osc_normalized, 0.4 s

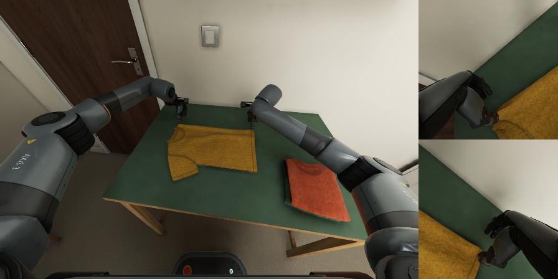R 700 -221 64, -5 0 -100, 99 -16 -5, 41, tips 17 18 124, 26 76 125, 6 75 124, -15 76 121. L 753 152 63, -5 2 -100, -99 16 5, 41, tips 17 -18 123, 26 -75 125, 6 -76 125, -15 -76 121. Base. Head 0 46. Camera 131 0 525, 70 0 -72, 0 -100 0

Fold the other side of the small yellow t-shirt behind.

[-0.132, 0.021, 0.154, -0.014, -0.048, 0.000, 0.14, 0.000, 0.000, 0.000, 0.000, 0.000, 0.000, 0.000, 0.000, 0.000, 0.000, 0.000, 0.000, -0.127, 0.016, 0.155, -0.006, -0.042, 0.000, 0.15, 0.000, 0.000, 0.000, 0.000, 0.000, 0.000, 0.000, 0.000, 0.000, 0.000, 0.000, 0.000, 0.000, 0.000, 0.000, 0.000, 0.000]
